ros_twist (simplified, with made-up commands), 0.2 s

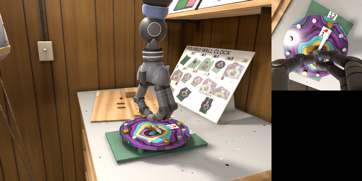R 616 -244 80, 2 -2 -100, 40 -92 2, 4, tips 0 -16 159, 15 13 161, -15 7 159. Camera 384 -804 337, 29 92 -27, 95 -30 0

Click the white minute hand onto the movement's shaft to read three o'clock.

twist: {linear: {x: -0.006, y: -0.002, z: -0.013}, angular: {x: 0.00, y: 0.00, z: 0.00}}
gripper: {position: 0.000}
thumb: {thumb_x: 0.000, thumb_y: 0.000, thumb_z: 0.000}
index: {index_x: 0.000, index_y: 0.000, index_z: 0.000}
middle: {middle_x: 0.000, middle_y: 0.000, middle_z: 0.000}
